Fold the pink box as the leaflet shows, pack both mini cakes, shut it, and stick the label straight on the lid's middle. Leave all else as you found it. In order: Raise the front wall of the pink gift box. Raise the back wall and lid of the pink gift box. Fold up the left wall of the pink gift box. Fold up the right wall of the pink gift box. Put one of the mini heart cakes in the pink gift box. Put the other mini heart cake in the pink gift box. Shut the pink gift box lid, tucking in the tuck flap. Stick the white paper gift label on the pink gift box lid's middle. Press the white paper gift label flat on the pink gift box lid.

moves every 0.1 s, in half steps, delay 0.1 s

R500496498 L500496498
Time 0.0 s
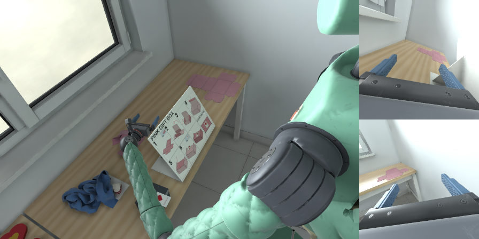C545 R683727519448507585585496552110e691722348 L436720476534507594594492467110e469727310

E509502
E532509
R502498498 L502498498 E566518
E600527
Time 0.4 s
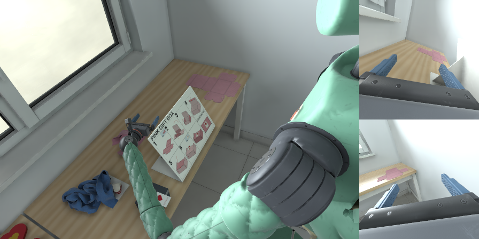C545 R683726519448507585585496552110e691721348 L436719476534507594594492467110e469727310

E626534
E640537
E638537
E621532
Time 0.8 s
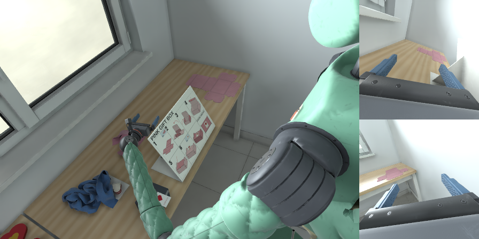C545 R683727520448507585585496552110e691721348 L436720476534507594594492467110e469727310

E591524
E554514
hold
hold
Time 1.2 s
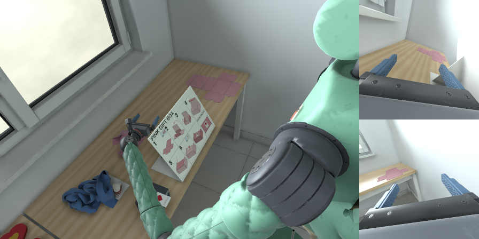C545 R683727519448507585585496552110e691721348 L436720476534507594594492467110e469727310

hold
hold
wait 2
L500486497500500500460
L500474497500500500460
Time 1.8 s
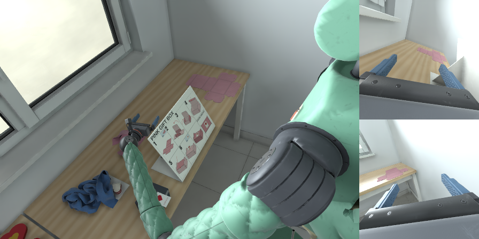C545 R683727519448507585585496552110e691721348 L436720476534507594594492467110e469727310

L500456497500500500460
L501442496500500500460
L500424497500500500460
L501414499500500500460
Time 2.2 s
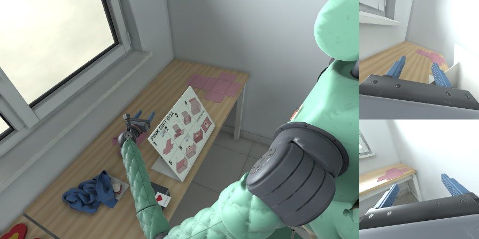C545 R683727520448507585585496552110e691721348 L436710475533507594594492467058e466724309

L500418497501500501479
L500430497
L500448497
L500464497
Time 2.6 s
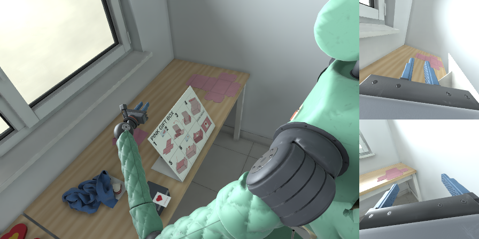C545 R683727519448507585585496552110e691721348 L436695476533507594594493467026e459720308

L501480496
L501490499
hold
hold
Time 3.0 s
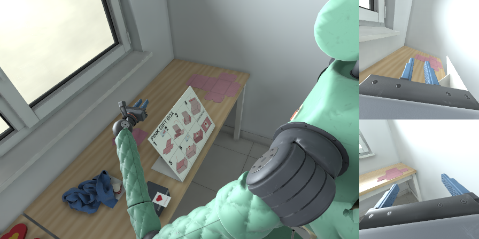C545 R683726519448507585585496552110e691721348 L436692476533507594594493467026e458718308

hold
hold
L501496496
L500494494
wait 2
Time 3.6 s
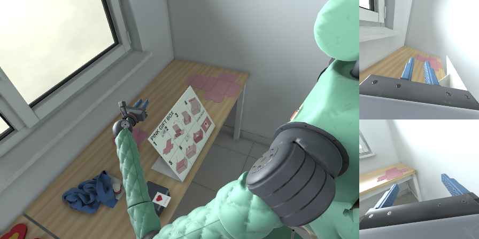C545 R683727519448507585585496552110e691721348 L436692475533507594594493467026e458718308

hold
R496498499
R483500503500496500500
R457506508499490501500e497510520
R425512515499482501500e493518532
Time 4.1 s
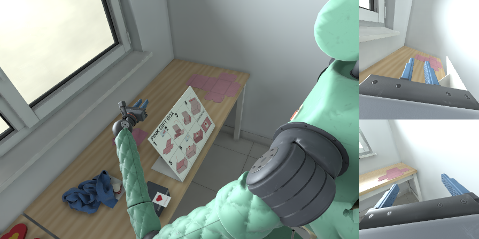C545 R680727520447507584585496553110e691722349 L436692475533507594594493467026e457718308

R388518520497474500500e490524547
R361520521496468499500e489526558
R334520519494462497500e487532569
R315518514494456497500e485534582
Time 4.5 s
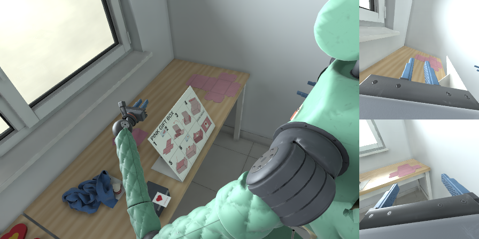C545 R656731525432509573573498569110e689726357 L436692475533507594594493467026e458718308

R295516505494450494500e481534595
R284514493494446491500e476532604
R282512481494444486500e473530610
R281508468496440482500e469528620
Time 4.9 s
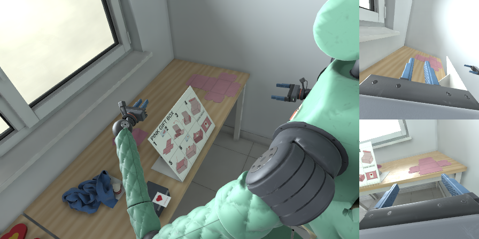C545 R613735526412515544545499589110e684733375 L436692475533507594594493467026e457718308

R297504458497440477500e469522623
R307504449499440473500e466518628
R328506442500444469500e465512627
R356508439502448467500e465506621
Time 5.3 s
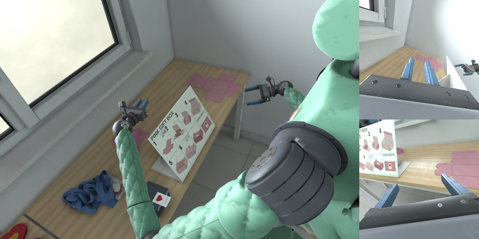C545 R572737518405531506505496600110e677738398 L436692475533507594594493467026e457718308

R378506441505452465500e465498618
R397508444507456462500e463494617
R421508451507462462500e466490606
R441510460509468463500e468488596
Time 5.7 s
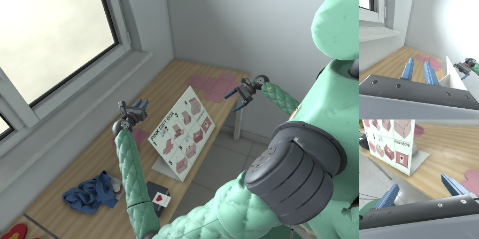C545 R548740507418554478472496596110e671738421 L436692475533507594594493467026e457718308

R455508468509474466500e468486587
R468508476510478470500e472486575
R478504480509482475500e475486563
R486502486507486479500e478488552
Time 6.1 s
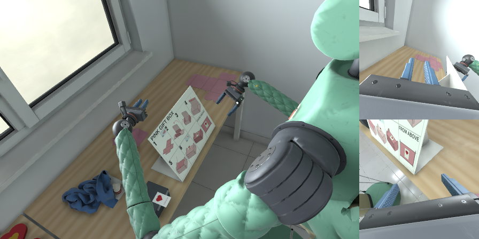C545 R539742501438572469454499589110e666736437 L436692475533507594594493467026e457718308

R492502491507492485500
R496500496504494490500
hold
hold
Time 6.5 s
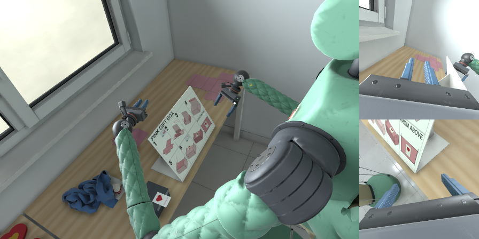C545 R537743500447579468449500586110e664734445 L436692475533507594594493467026e457718308

hold
R500496497
hold
R500494494
hold
R501494496
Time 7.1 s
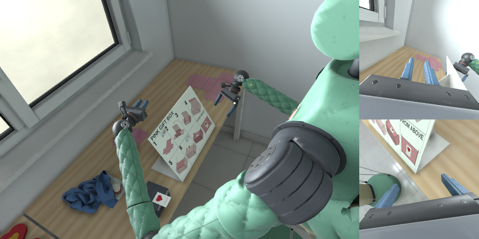C545 R537743499447579468449500586110e664733445 L436692475533507594594493467026e457718308

hold
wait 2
R500492497 L500492497
R500480497e491486503 L500480497e497482508
R501464499e491468503 L500464497e499464507
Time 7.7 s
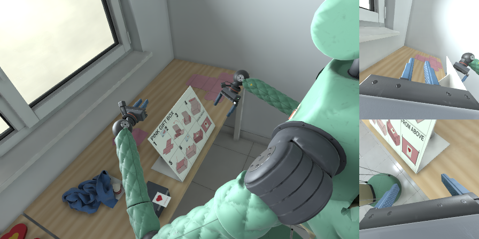C545 R537742499447579468449500586110e664733445 L436691475533507594594493467026e457718308

R501450499e490454504 L501448496e497452508
R500442497e491454508 L503442497e496452510
R500446497e491456508 L503446497e497454511
R500450497e493456507 L501450499e500456511
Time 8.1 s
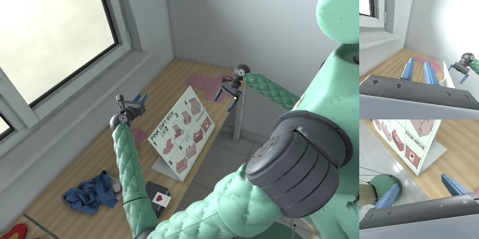C545 R537732499447579468449500586110e664726445 L436681475533507594594493467026e456710307

R500456497e493458504 L500456497e501458510
R501454499e491458506 L500454497e501458510
R501454499e491458506 L500456497e501458510
R500456497e491458506 L501456496e501458510
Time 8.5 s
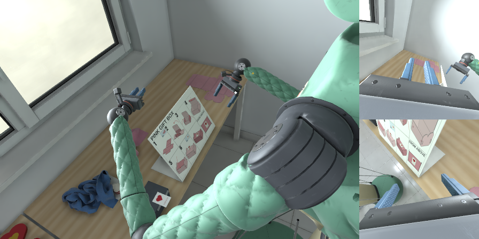C545 R537723499447579468449500586110e664717445 L436672475533507594594493467026e456701307

R500464497e490460501 L501462496e504460510
R500476497e492468500 L500476497e506470509
hold
hold
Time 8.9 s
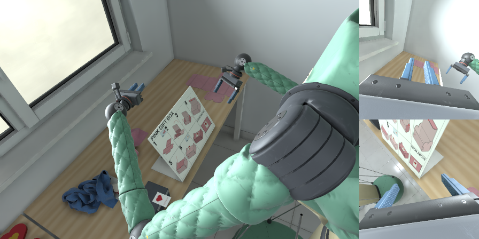C545 R537717499447579468449500586110e664709445 L436667475533507594594493467026e457693307

hold
hold
L501494496
B500498500
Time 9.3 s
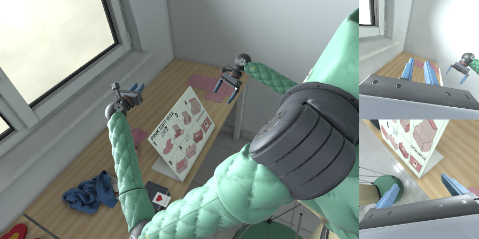C545 R537717499447579468449500586110e664708445 L436667475533507594594493467026e457693307

B499493502
B497486504
R504498501 B496478506
B495470507
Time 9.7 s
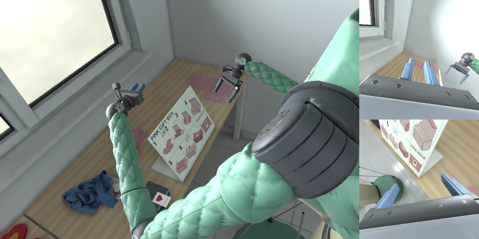C545 R538717501448579468448500586110e666708447 L437667476533507594594492468026e459693308

B495464509
B494458510
B492453512
B491447513
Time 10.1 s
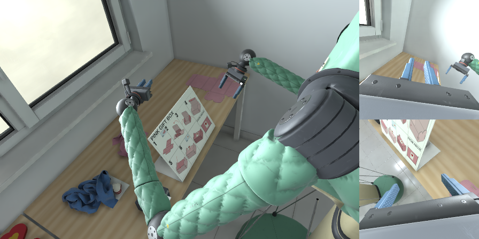C545 R547717510448579467446500584110e675708457 L446667482530507595595492470026e471693314

B491445514
B491440515
B491438516
B491436516
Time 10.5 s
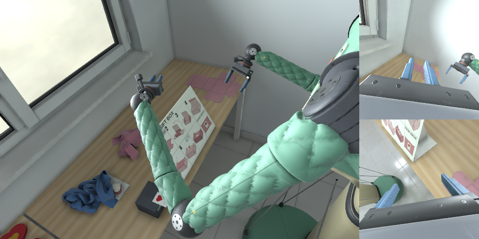C545 R558717522450579465443500582110e687708475 L458666490526507596596493474026e490693323

B490438515
B490440515
B491439515
B491443514
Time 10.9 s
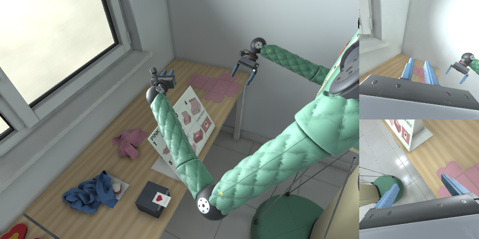C545 R570717537451579462439500579110e701708495 L472667501522507597597493479026e510693335

B492447513
B493452512
B493457511
B494463509
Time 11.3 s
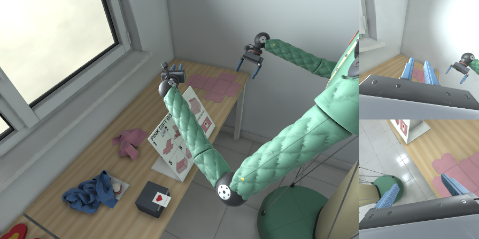C545 R579717550453579460436500577110e712708513 L483666510518507598598493482026e528693346

B495470507
B496477506
B497485504
B499492502
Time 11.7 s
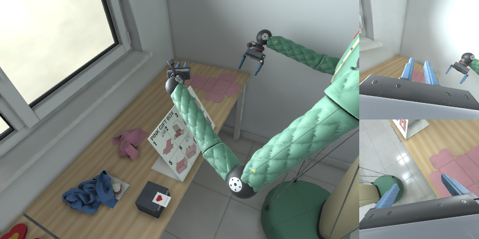C545 R584717556453579459435500576110e718708524 L488666515516507598598493484026e538693352

hold
hold
hold
hold
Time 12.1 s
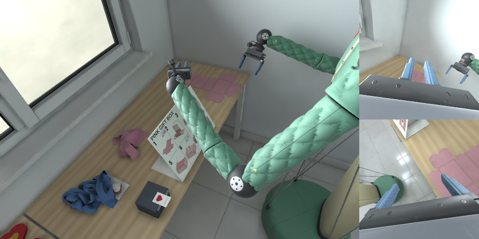C545 R584717557454579460435500576110e719708526 L488667515516507598598492484026e539693354

hold
R498500501 L512502492501500504500
R492502506 L518510483502502511500
R485506510 L529522471504502517500
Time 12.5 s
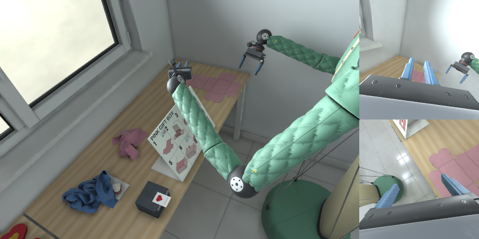C545 R584717557454579459435500576110e719708526 L489667515516507598599493484026e540693353

R478508515 L533532460506504523500
R472512519 L543542449507504529500
R467516522e454502514 L548550443509504535500
R466518525e451502514 L551554444509504538500
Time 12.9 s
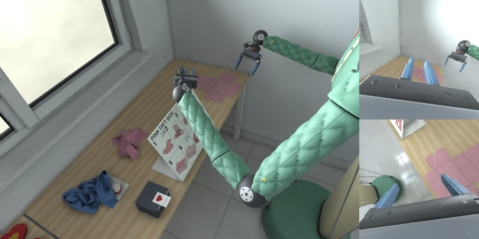C545 R579720561454579459434501576110e715708528 L497675506517506598598513482026e547697346

R466516525e452502515 L551554446510504539500
R466516528e454500517 L554560451511502538500
R466518525e454498517 L554562458510502537500
R465518526e454496517 L558566465509502538500
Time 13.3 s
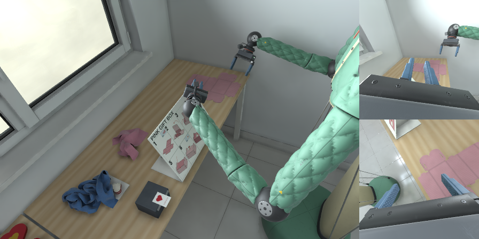C545 R572725567454579459434501576110e707708531 L508687496518504598590540482026e561704337

R468518527e455496516 L558566475509502538500
R466516528e452496515 L565574485509502538500
R468518527e454496514 L565574492509500538500
R465516526e452496515 L568578500509500538500
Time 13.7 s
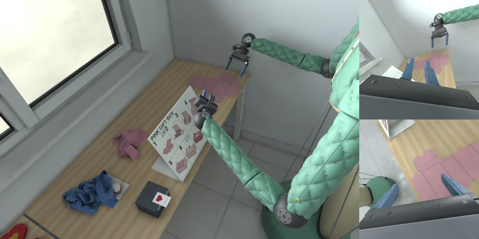C545 R564729573454579459434501576110e699708534 L520702492518503598576563484026e577710333

R466518525e454494514 L566580508509500538500
R465516526e452494515 L568582519509500538500
R466518525e452492515 L570584525508498536500
R466516525e454492514 L567580532506498534500
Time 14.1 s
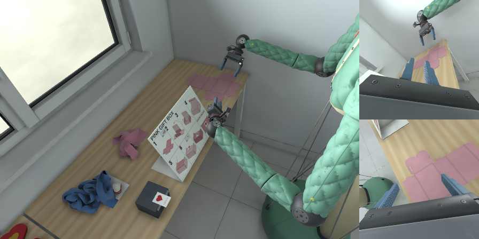C545 R557733579454579459434501576110e691707536 L533719494517501599556582489026e595716336

R466516525e451490514 L565580535505498533500
R465516526e451490514 L566580540507498532500
R466516525e451490514 L564576541506498530500
R466516525e451488514 L565576545503498529500
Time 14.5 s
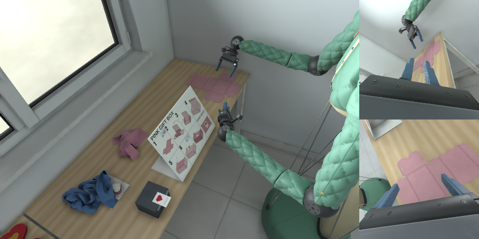C545 R550737585454579459434501576110e683705539 L547736502515500599536593495026e610721345

R466516525e450486515 L564574548503498529500
R466518525e450486515 L565572550503498529500
R466516525e449484513 L565570550503498529500
R471514522e453484513 L558556546504498527500
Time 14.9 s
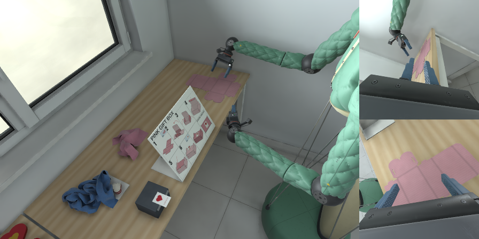C545 R543742590454579459434501575110e674703542 L560751513514500599516599498026e622723356

R474510518e459486511 L551546540503498522500
R483506511e468490507 L536530529501498516500
R489502505 L526516516501498512500
R497498502 L512506507
